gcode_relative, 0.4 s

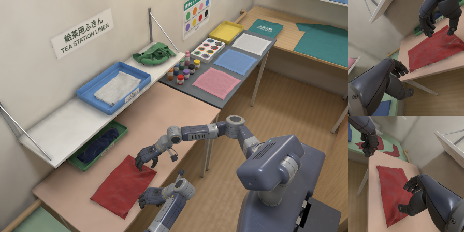R 586 -62 134, 13 12 -98, 59 79 18, 46, tips 15 17 124, 21 77 126, 4 77 125, -13 78 122, -28 80 109. L 452 72 132, 13 13 -98, -93 -33 -16, 46, tips 15 -17 124, 21 -77 125, 4 -77 125, -12 -78 122, -28 -80 109. Base. Camera 58 483 1279, 39 -58 -72, -83 -56 0

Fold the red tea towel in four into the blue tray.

T1 G91 G1 X0.3 Y-0.2 Z-32.5 A0.0 B0.0 C0.0 S45.9
T2 G91 G1 X0.3 Y0.5 Z-33.3 A0.0 B0.0 C0.0 S45.5
